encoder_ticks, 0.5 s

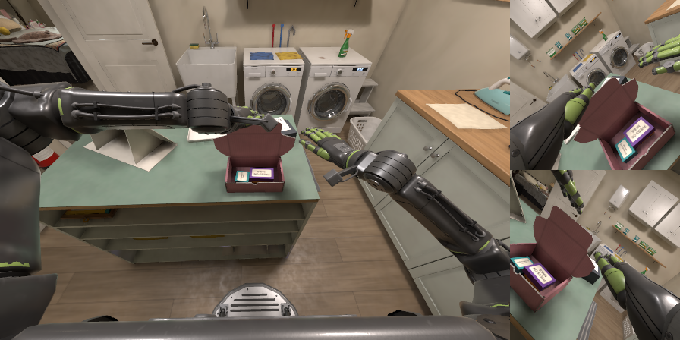R joints 26 54 -25 134 34 -65 39, 473 -195 1022, 38 15 -91, 88 25 40, 30, tips 57 103 74, 27 143 97, 5 153 102, -17 144 97, -40 123 85. L joints 105 31 -96 116 54 -72 80, 500 22 1092, 21 -6 -98, -95 24 -22, 28, tips 56 -104 75, 26 -140 101, 4 -154 102, -18 -145 97, -40 -123 85. Torso joints 445. Base. Head -1 49. Camera 101 -2 1411, 66 -1 -75, -1 -100 0
2349,2668,1761,3569,2439,1309,2495,30,57,103,74,27,143,97,5,153,102,-17,144,97,-40,123,85,3246,2396,956,3368,2662,1230,2958,28,56,-104,75,26,-140,101,4,-154,102,-18,-145,97,-40,-123,85,445,0,0,2048,2039,2603

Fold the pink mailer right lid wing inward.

2349,2669,1762,3570,2440,1308,2496,29,55,104,74,27,143,97,5,153,103,-17,144,97,-39,123,85,3232,2369,943,3271,2655,1286,2913,29,55,-103,74,27,-143,97,4,-153,102,-18,-145,98,-40,-122,85,445,0,0,2048,2039,2603
